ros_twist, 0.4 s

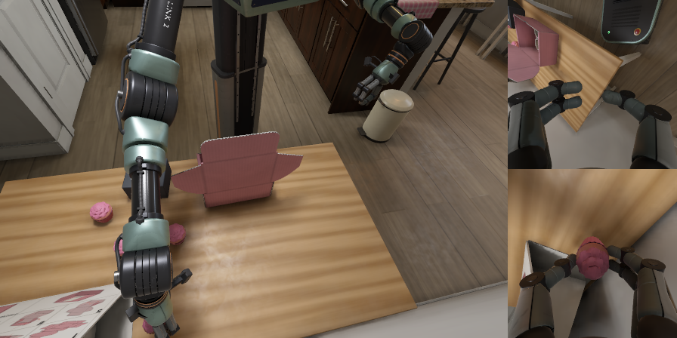R 509 -595 857, 9 -23 -97, 98 20 4, 41, tips 0 -29 145, 12 28 146, -12 29 146. L 303 221 976, 1 -58 -82, -1 82 -58, 26, tips 0 22 129, 12 -21 130, -12 -21 130. Base. Camera 650 -478 1506, -46 37 -81, 55 83 6

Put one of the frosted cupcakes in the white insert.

right_twist: {linear: {x: -0.115, y: 0.007, z: 0.093}, angular: {x: -0.21, y: 0.00, z: 0.21}}
right_gripper: {position: 0.025}
right_thumb: {thumb_x: 0.000, thumb_y: 0.000, thumb_z: 0.000}
right_index: {index_x: 0.000, index_y: 0.000, index_z: 0.000}
right_middle: {middle_x: 0.000, middle_y: 0.000, middle_z: 0.000}
left_twist: {linear: {x: 0.000, y: 0.000, z: 0.000}, angular: {x: 0.00, y: 0.00, z: 0.00}}
left_gripper: {position: 0.026}
left_thumb: {thumb_x: 0.000, thumb_y: 0.000, thumb_z: 0.000}
left_index: {index_x: 0.000, index_y: 0.000, index_z: 0.000}
left_middle: {middle_x: 0.000, middle_y: 0.000, middle_z: 0.000}
cmd_vel: {linear: {x: 0.000, y: 0.000}, angular: {z: 0.000}}
